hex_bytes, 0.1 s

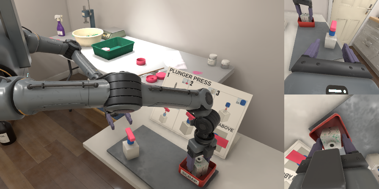R 220 675 565, 0 100 0, -91 0 -42, 67. L -91 634 749, 41 26 -87, -90 0 -43, 74. Base. Camera 741, 0 54 84, 100 0 0

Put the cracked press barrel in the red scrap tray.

7FE80073580080080048380080080080080080036D800800800
